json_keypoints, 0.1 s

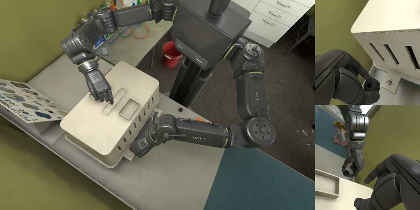R 566 -65 381, 7 30 -95, 21 93 30, 18, tips 13 18 104, 13 61 105, 5 36 63, -8 34 56, -18 33 50. L 596 124 237, 2 -1 -100, -95 31 -2, 12, tips 12 -22 104, 13 -55 105, 6 -38 52, -8 -35 47, -18 -35 43. Base. Camera 690 209 903, -40 -22 -89, -67 73 12
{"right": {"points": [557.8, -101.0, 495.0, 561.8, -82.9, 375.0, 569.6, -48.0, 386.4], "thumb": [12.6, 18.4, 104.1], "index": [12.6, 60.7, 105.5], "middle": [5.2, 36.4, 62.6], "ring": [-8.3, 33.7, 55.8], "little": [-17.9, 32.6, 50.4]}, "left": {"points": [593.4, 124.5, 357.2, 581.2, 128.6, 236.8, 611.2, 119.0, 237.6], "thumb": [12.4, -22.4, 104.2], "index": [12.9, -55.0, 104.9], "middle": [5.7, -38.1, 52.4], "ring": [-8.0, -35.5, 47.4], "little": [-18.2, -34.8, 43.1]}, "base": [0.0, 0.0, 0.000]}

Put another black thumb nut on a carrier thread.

{"right": {"points": [557.8, -100.8, 466.1, 561.8, -82.6, 346.1, 569.6, -47.9, 357.4], "thumb": [12.6, 19.0, 104.1], "index": [13.0, 60.0, 104.8], "middle": [5.2, 36.5, 62.3], "ring": [-8.4, 33.8, 56.0], "little": [-17.6, 33.1, 50.1]}, "left": {"points": [593.2, 124.6, 328.8, 586.5, 127.1, 208.6, 605.6, 121.0, 209.1], "thumb": [13.5, -36.7, 100.5], "index": [14.9, -41.2, 100.5], "middle": [5.7, -37.6, 53.1], "ring": [-8.1, -35.6, 47.1], "little": [-17.7, -34.1, 43.7]}, "base": [0.0, 0.1, 0.000]}
